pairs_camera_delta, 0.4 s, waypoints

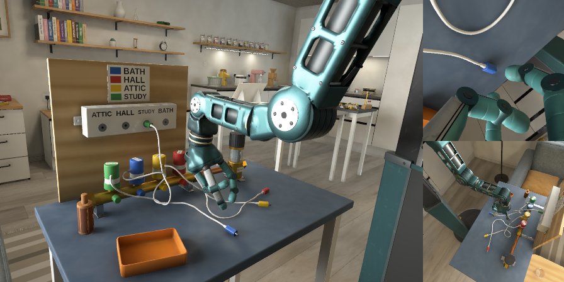R 28 151 716, 40 91 -4, 76 -36 -54, 37, tips 0 30 107, 22 13 153, -22 13 152. Base. Camera 395, 6 -97 -25

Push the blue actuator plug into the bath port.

position x=+12 y=+52 z=-10 rotation rx=+2.9 ry=+11.3 rz=+7.1 grip=+1 thumb thumb_x=+0 thumb_y=+0 thumb_z=+0 index index_x=+0 index_y=+1 index_z=+0 middle middle_x=-1 middle_y=+0 middle_z=+0
